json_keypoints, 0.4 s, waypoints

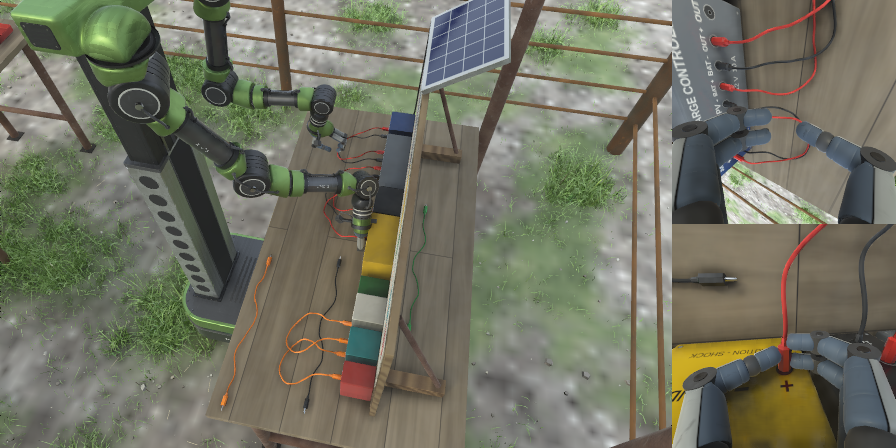R 555 -66 901, 4 10 -99, -9 99 9, 5, tips 0 -11 126, 12 11 130, -12 12 131. L 394 239 973, 45 2 -90, -90 1 -45, 24, tips 0 21 130, 12 -20 130, -12 -20 131. Base. Camera 648 -910 2248, -12 55 -83, 98 22 0
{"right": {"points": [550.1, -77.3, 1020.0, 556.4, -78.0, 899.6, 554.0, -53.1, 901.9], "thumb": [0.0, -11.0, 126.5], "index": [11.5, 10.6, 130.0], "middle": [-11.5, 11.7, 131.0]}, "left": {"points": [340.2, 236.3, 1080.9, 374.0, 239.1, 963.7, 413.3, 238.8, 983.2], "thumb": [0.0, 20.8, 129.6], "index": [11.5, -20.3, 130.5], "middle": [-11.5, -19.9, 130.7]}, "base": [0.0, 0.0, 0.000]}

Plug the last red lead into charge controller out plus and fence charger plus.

{"right": {"points": [551.2, -75.2, 1019.9, 557.5, -85.8, 898.5, 553.3, -41.5, 902.6], "thumb": [0.0, -22.2, 130.0], "index": [11.5, 21.1, 130.8], "middle": [-11.5, 21.1, 130.9]}, "left": {"points": [344.7, 236.3, 1079.4, 378.1, 239.1, 962.1, 417.3, 238.8, 981.5], "index": [11.5, -20.7, 130.3], "middle": [-11.5, -19.8, 130.7]}, "base": [0.9, 0.0, 0.000]}
